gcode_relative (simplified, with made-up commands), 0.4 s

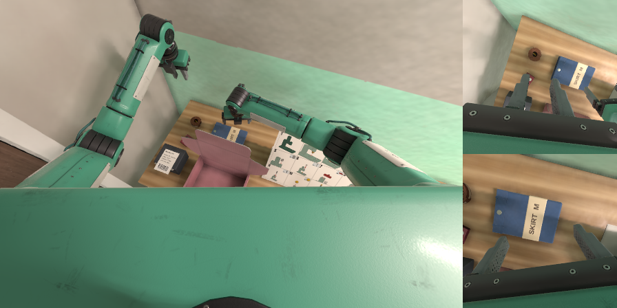R 631 -30 966, 25 0 -97, 2 -100 1, 100. L 713 192 1157, 25 -5 -97, -20 -98 0, 32. Base. Camera 113 -3 1696, 43 0 -90, 0 -100 0

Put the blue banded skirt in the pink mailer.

T1 G91 G1 X2.1 Y2.9 Z-1.3
T2 G91 G1 X2.5 Y4.0 Z-1.9
M100 (base) 33.9 44.6 -9.1
